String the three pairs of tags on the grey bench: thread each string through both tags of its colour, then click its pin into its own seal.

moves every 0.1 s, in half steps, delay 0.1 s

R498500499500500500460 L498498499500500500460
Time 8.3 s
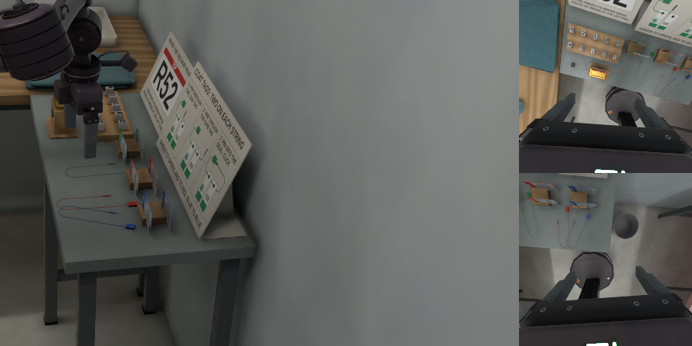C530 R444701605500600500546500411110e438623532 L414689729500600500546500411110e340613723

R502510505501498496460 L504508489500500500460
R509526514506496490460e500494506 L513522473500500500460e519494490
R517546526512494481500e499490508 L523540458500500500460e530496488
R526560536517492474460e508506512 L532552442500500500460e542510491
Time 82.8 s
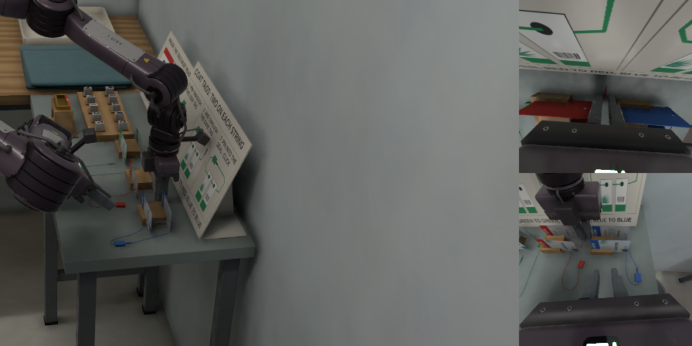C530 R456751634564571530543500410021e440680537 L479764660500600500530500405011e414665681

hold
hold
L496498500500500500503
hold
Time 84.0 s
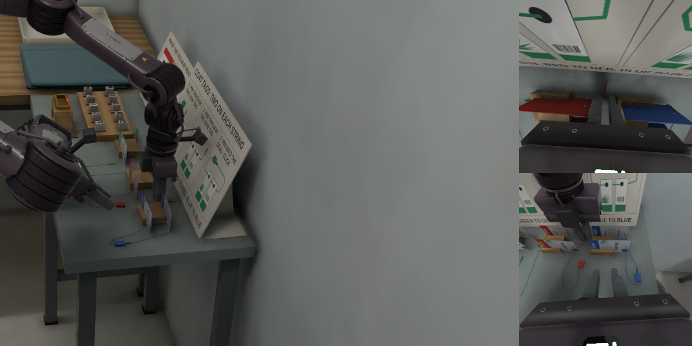C530 R456751634564571530543500410021e440680537 L479764660500600500530500405011e414665682

hold
hold
hold
L496498500500500500503
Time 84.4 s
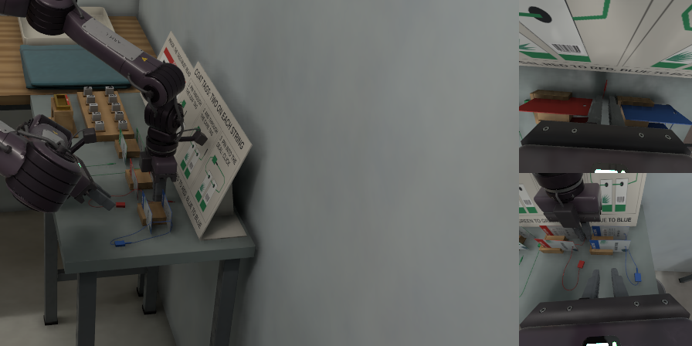C530 R456751634564571530543500410021e440680537 L479764660500600500530500405011e414665682

hold
hold
hold
L496498500500500500497
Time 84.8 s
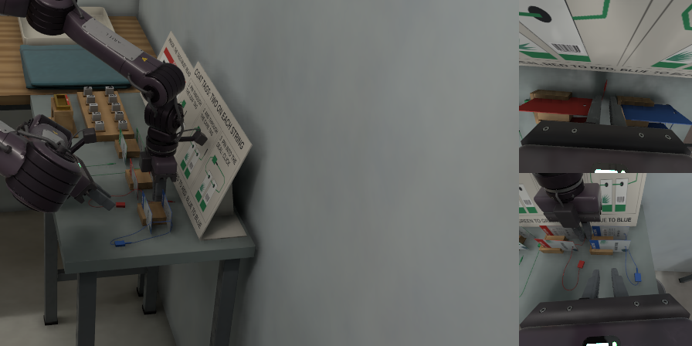C530 R456751634564571530543500410021e440680537 L479764660500600500530500405014e414665682

L497498501500502500500
L504498506500508500500
L509498510500514500500
L509498510500514500500
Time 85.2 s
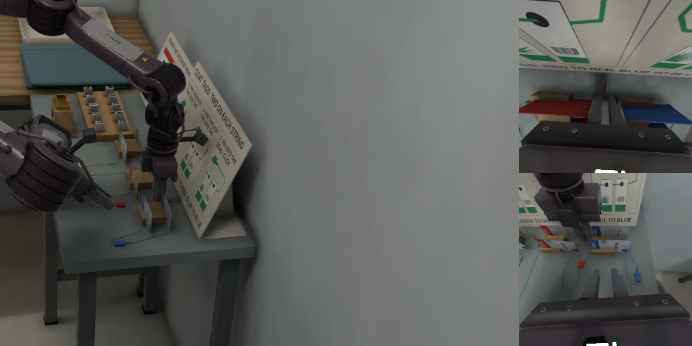C530 R456751634564571530543500410021e440680537 L480764661500600500526500403011e415665679

L507498509500512500500
L502500505
L497502503
L493504501500500500503
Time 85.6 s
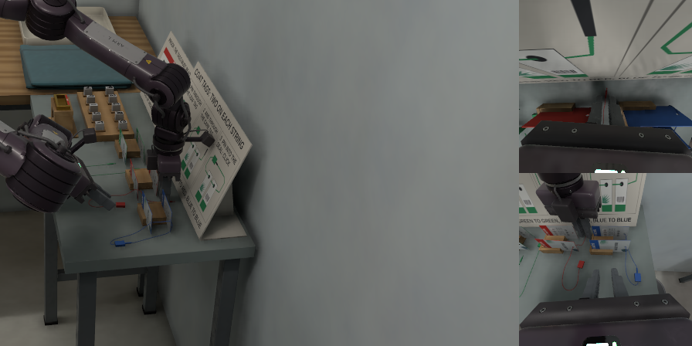C530 R456751634564571530543500410021e440680537 L482765662500600500519500402011e415666676

L495504502500500500503
L496502500500500500503
L496500500501500498503
L496500500500500500503
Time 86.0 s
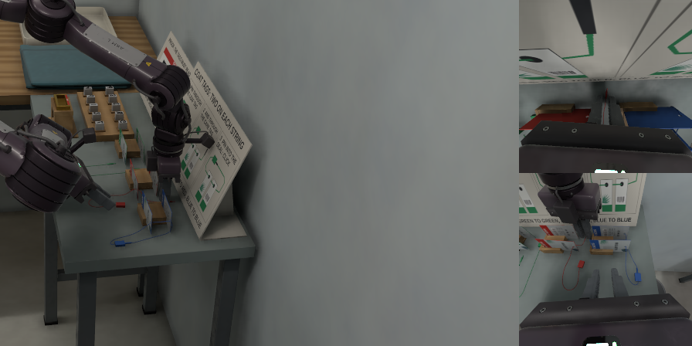C530 R455751634564571530543500410021e440680537 L482765662500600500519500402011e415667676

L496500500498500499497
hold
hold
hold
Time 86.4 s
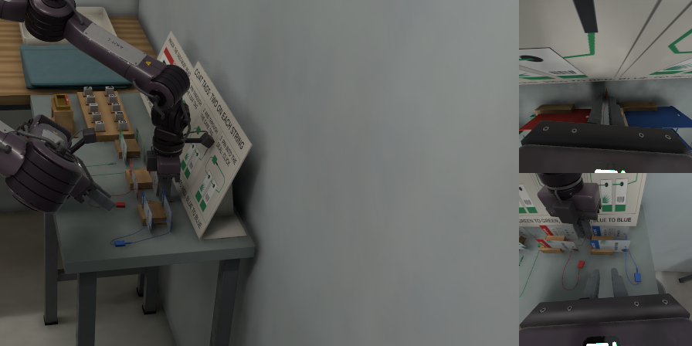C530 R456751634564571530543500410021e440680537 L482765662500600500519500402006e415666676

L494500500500500500497
hold
L494498498500498500500
L494490498500492500500
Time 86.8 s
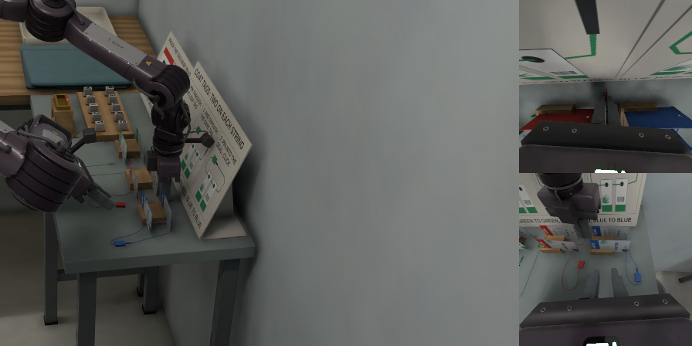C530 R456751634564571530543500410021e440680537 L482765662500600500519500402003e415666676

L488480497500490500500
L473470491500504500507
L463468485500522500500
L464474488500528500500
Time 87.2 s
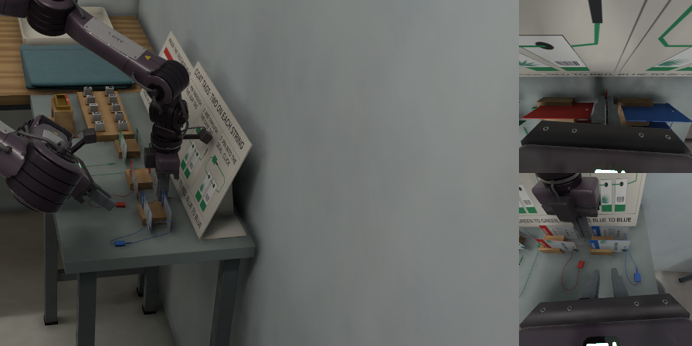C530 R456751634564571530543500410021e440680537 L479761660500600500518500402003e414662685

L469484496500528500500
L474492507500524500500
L477496514500514500500
L479498520499496502500
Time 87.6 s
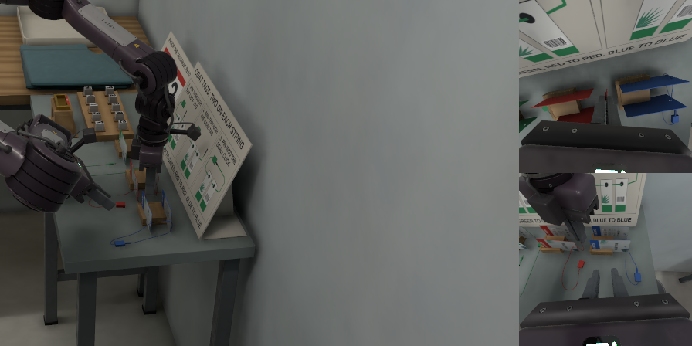C530 R456751634564571530543500410021e440680537 L473758660501600501499501400003e412659693

L481498520497482501500
L486500520500472500500
L489502517500466500500
L494500510500468500500
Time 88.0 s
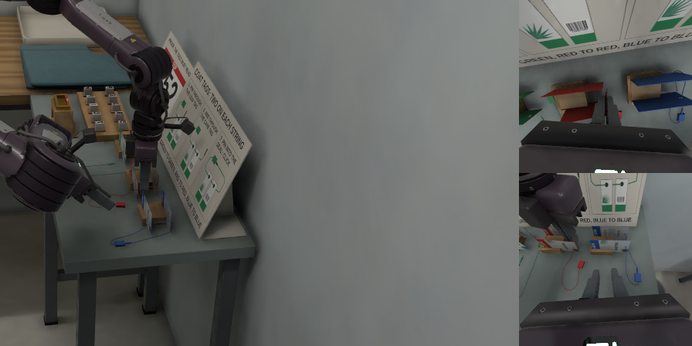C530 R456751634564571530543500410021e440680537 L470758665500600500515500401003e410660698

L496498505500474500500
L497498501500486500500
hold
hold
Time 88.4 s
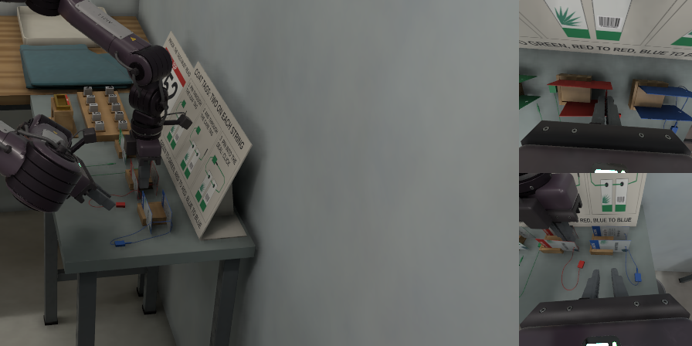C530 R456751634564571530543500410021e440680537 L470758666500600500530500405003e409661698

hold
hold
L500498500
L504498501
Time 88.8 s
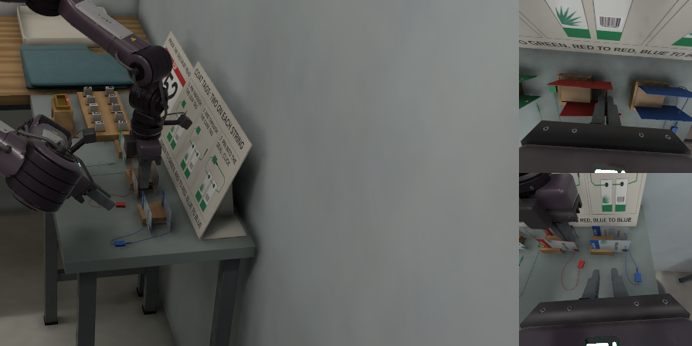C530 R456751634564571530543500410021e440680537 L470758666500600500530500404003e410661698

L506498502
L509500504
L511500504
L513498505
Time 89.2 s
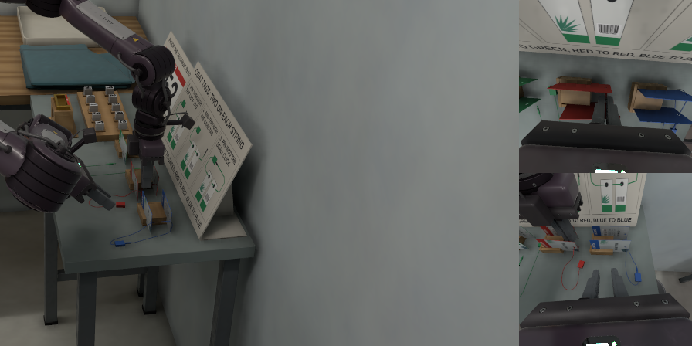C530 R456751634564571530543500410021e440680537 L472759666500600500530500404003e410662696

L513498505501500498514
L507498503501500498508
hold
hold
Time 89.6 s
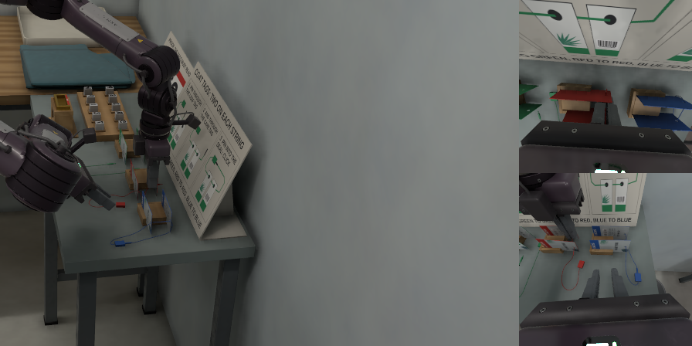C530 R456751634564571530543500410021e440680537 L475759667500600500530500404014e411662694

hold
hold
L498496499
L496486500
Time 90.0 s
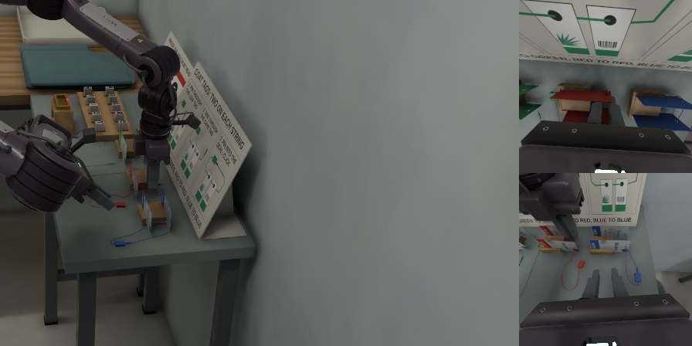C530 R456751634564571530543500410021e440680537 L475758667500600500530500404011e411662694

R497498503 L494474500
R492500514500506500500 L494466500
R488502525500512500500 L496462499
R484504535498516499500 L506468502e506476490
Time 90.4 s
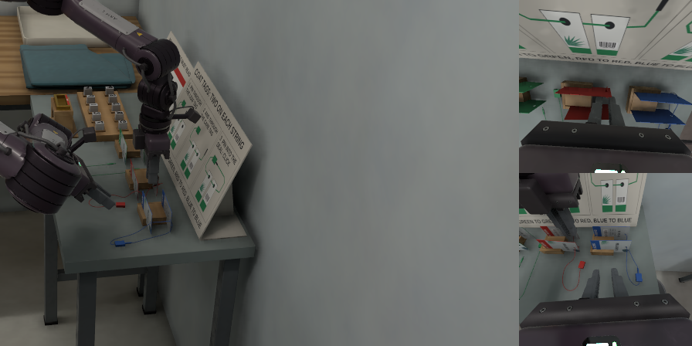C530 R455751636565571528540500408021e438686540 L474753667500600500530500404011e411658697

R482504540499518497500 L513478505e511476478
R480504539501518498500 L523486507e513486467
R480502539500518500500 L528498511e514506460
R481504538500518500500 L520516508e511520461
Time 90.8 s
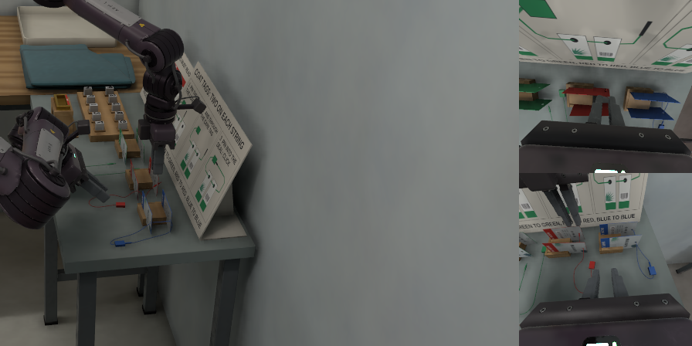C530 R451752644568571519527500404021e431699552 L479749668500600500530500404011e413655691

R483506536500516500500 L509534504e508526464
R496508531501512498500 L502542501
R509512521501508498500 L496544499
R519510512 L493528497
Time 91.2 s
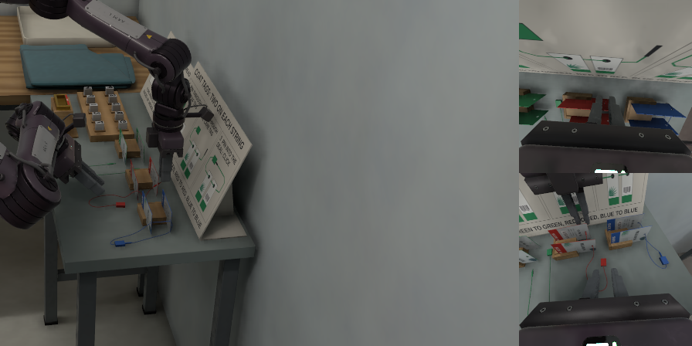C530 R449755652570571511516499401021e429703561 L481757669500600500530500404011e414661686

R520510504 L489508496
R511506500
R503500499
hold
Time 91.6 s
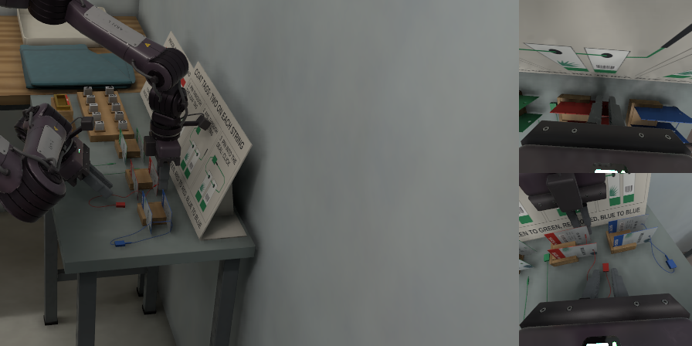C530 R453757653570570511515500401021e430701562 L480759669500600500530500404011e413661687

L496498500500500500497
hold
hold
L496498499
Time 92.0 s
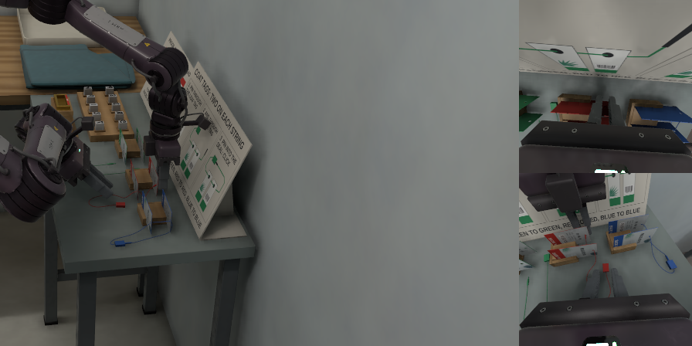C530 R453756653570570511516500401021e430701562 L480759669500600500530500404011e413661688

hold
L496498499500500500497
hold
hold
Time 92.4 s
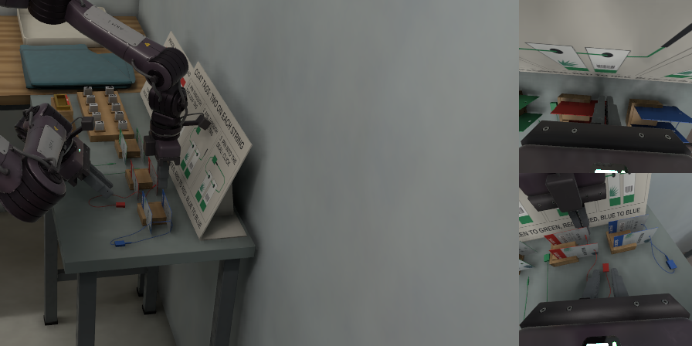C530 R453756653570570511516500401021e430701562 L480759669500600500530500404003e413661687

hold
hold
L496498500500500500507
hold
hold
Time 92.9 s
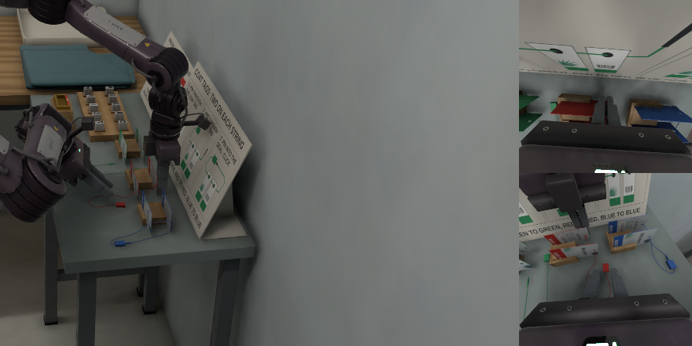C530 R453756653570570511516500401021e430701562 L480759669500600500530500404003e413661687

L494498498
hold
hold
L497498501
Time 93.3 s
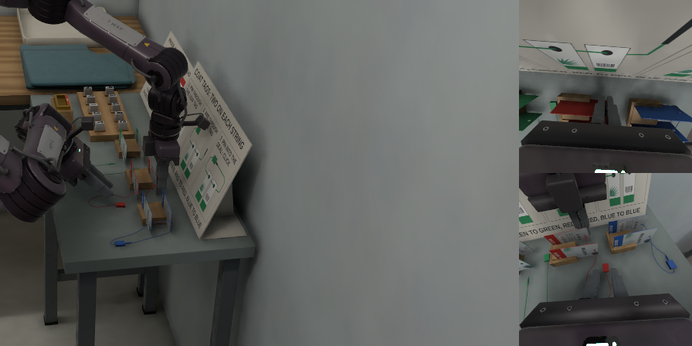C530 R453756653570570511516500401021e430701562 L480759669500600500530500404003e413661688

hold
hold
hold
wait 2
R506508500500502500500 L503498503
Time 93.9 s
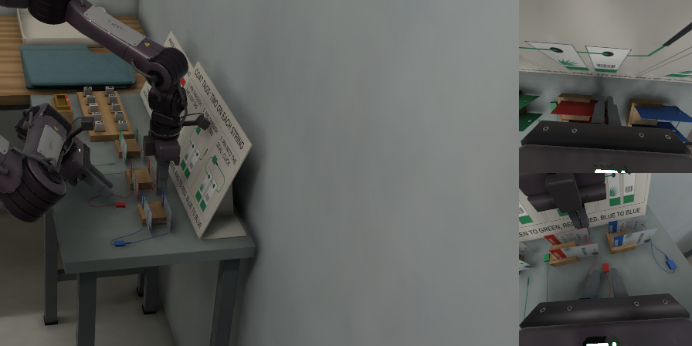C530 R453756653570570511516500401021e430701562 L480759669500600500530500404003e413661688

R514518501 L512496507
R520522504 L514494514
R525524503 L516492526501500498507
R523520503 L506494539
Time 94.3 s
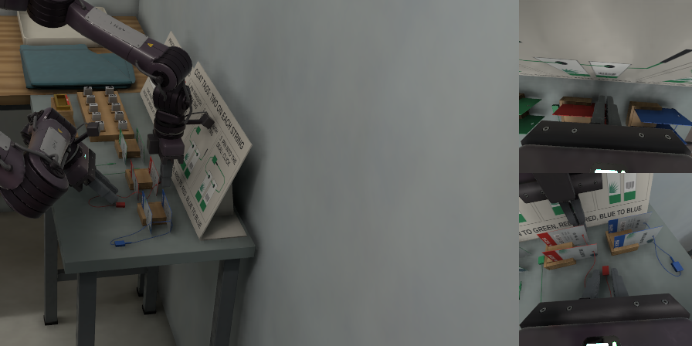C530 R458761653570570510515500401021e432699564 L483758672500600500529500404003e414662683

R516512502 L490494548
R504506501 L480494556
R497502501500500500479 L473494562
R498500499 L473494562
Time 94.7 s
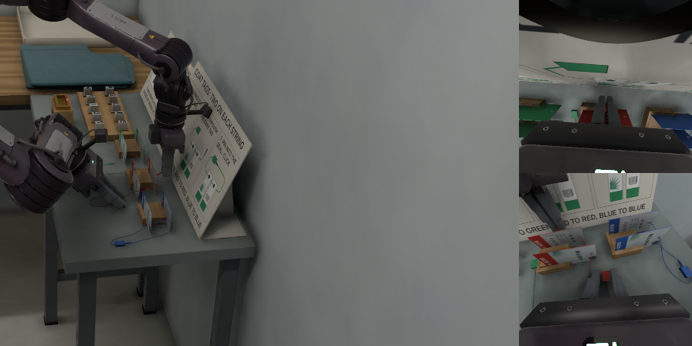C530 R460763654570571510515500401021e432698565 L480758684500600500530500404003e411660694

L474494561
L479492548500510500500
L483486532500526500500e492480520
L491480507502554501500
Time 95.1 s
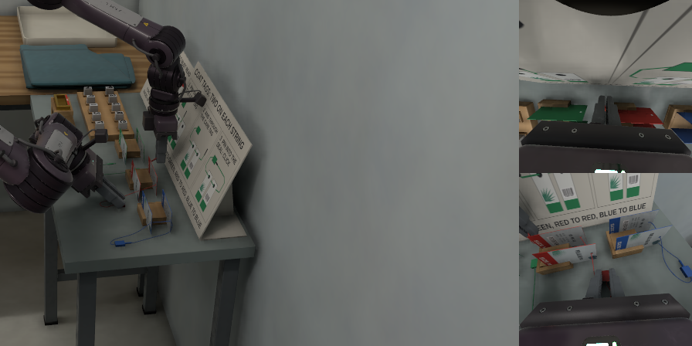C530 R460764654570571510515499401013e432699565 L476756695500600500520500402003e407657703

L499476482500580500500
L505478461500596500500
R497498497 L507482451502604501500
R491494496500494500500 L509486445502608501500
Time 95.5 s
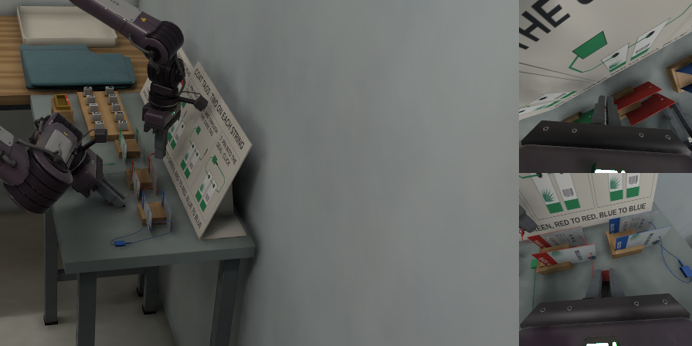C530 R460763654570571510515499401013e432699564 L477752688500600500452500412003e409651700

R484492496500488500500 L512490442500608500500
R477494493500484500500 L512496442500608500500e520498450
R471498491500482500500 L516498444501608498500e517510451
R477504493500486500500 L514500443501610498500e516516450
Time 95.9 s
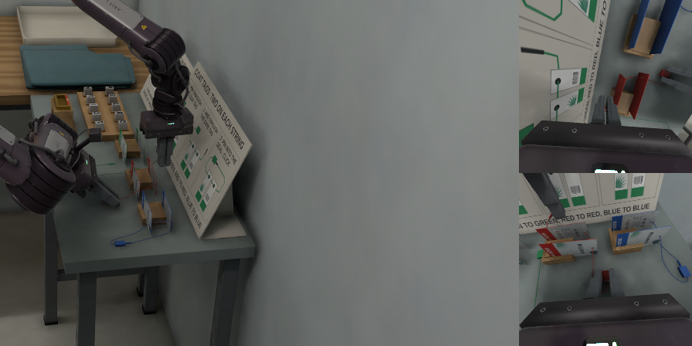C530 R455763653569571518526499403013e435696561 L481751676500600500403500477003e413649691

R486508497500492500500e513482501 L514502443500608500500e516518444
R493506497500496500500 L512508449500608500500e516522444
L508512454500608500500e509528450
R498500499 L499512461501604498500e506520468
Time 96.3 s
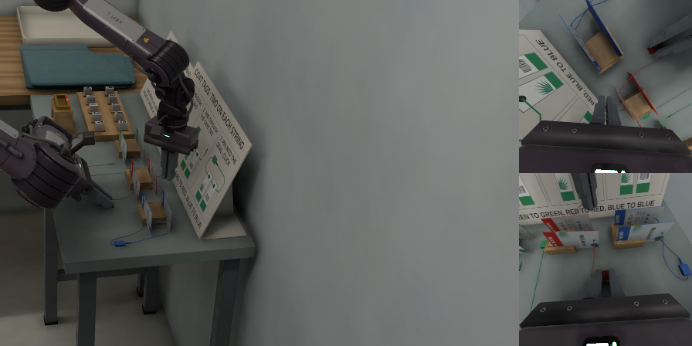C530 R453764652568570521530500405013e436693561 L484752666500600500412500548003e415652682

L487514467501598498500e503512486
L473514476500580500500
L457514483500560500500
L448510485498532499500
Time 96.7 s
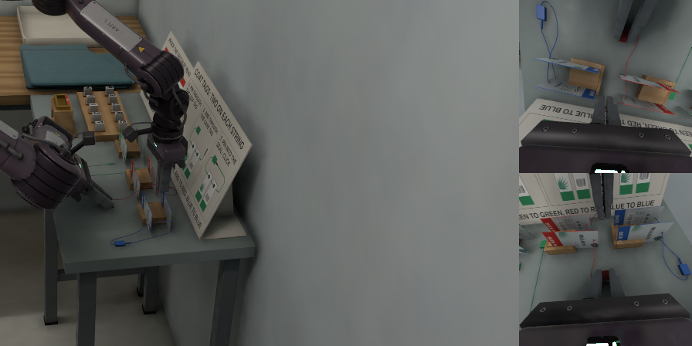C530 R454764652568571521530500404013e436694561 L479756658500600501466500594003e415652682

L442510483
L439508484
L439510486
L444518490
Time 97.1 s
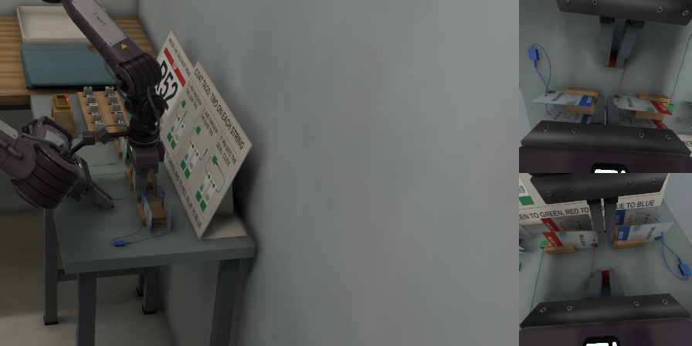C530 R454764652568570521530499404013e436693561 L466759655501600500470500595003e413650692

L453524494
L469524496
L482520497500502500500
L493514497
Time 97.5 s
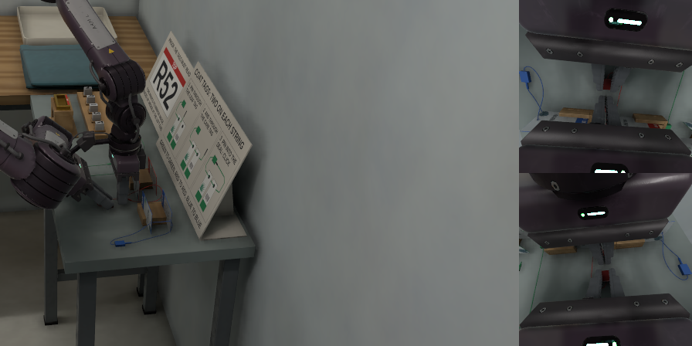C530 R453764652568570521529499404013e436694561 L459764654500600500470500595003e412653695

L496508499500500500514
L498502499500500500512
hold
hold
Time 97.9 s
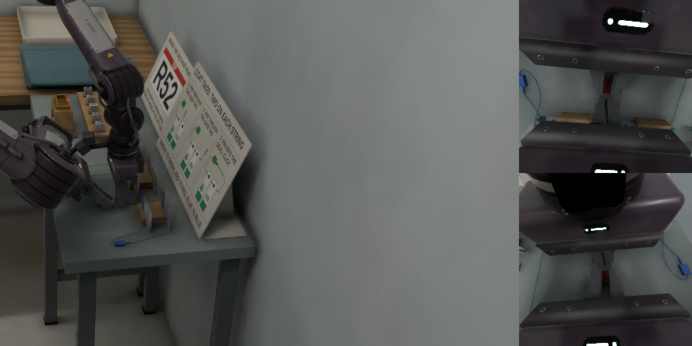C530 R453764652568570521530499404013e436694561 L459765654500600500470500595005e412653694

hold
hold
hold
L500494500
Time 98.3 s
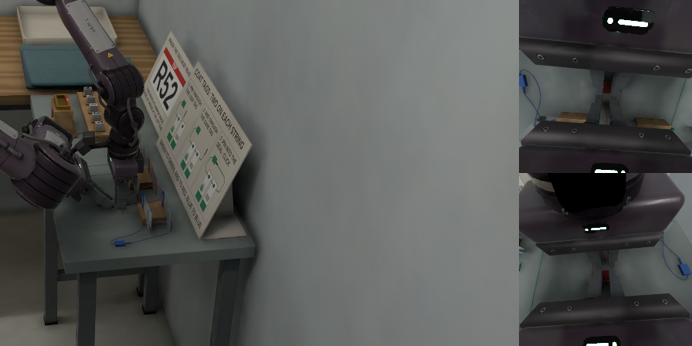C530 R453764652568570521530499404013e436694561 L459765654500600500470500595015e412653694

L506492502
L519494507
L526498510
L517500507
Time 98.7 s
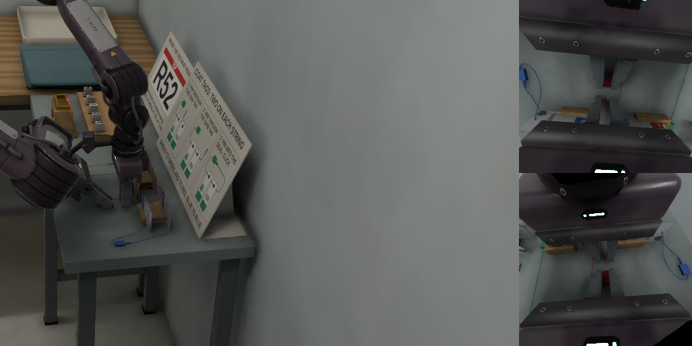C530 R453764652568570521530499404013e436694561 L463764655500600500470500595015e412653693

hold
hold
hold
hold
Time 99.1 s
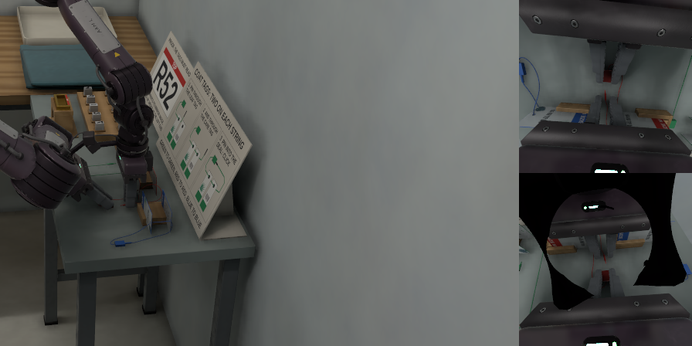C530 R453764652568570521530499404013e436694561 L464764656500600500470500595015e413653693

hold
L500498500
hold
hold
hold
